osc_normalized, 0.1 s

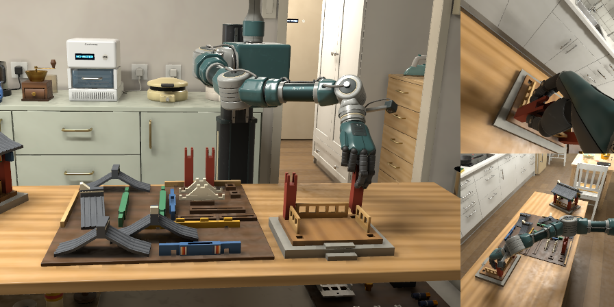R 743 15 122, 0 -4 -100, 97 -26 1, 19, tips 15 29 124, 24 62 125, 6 63 125, -11 43 56, -22 42 51. Base. Camera 1736 -652 480, -92 32 -25, 32 95 3

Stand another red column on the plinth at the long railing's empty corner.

[0.008, -0.011, -0.006, 0.005, 0.013, 0.014, 0.90, 0.000, 0.000, 0.000, 0.000, 0.000, 0.000, 0.000, 0.000, 0.000, 0.000, 0.000, 0.000, 0.000, 0.000, 0.000, 0.000, 0.000, 0.000]
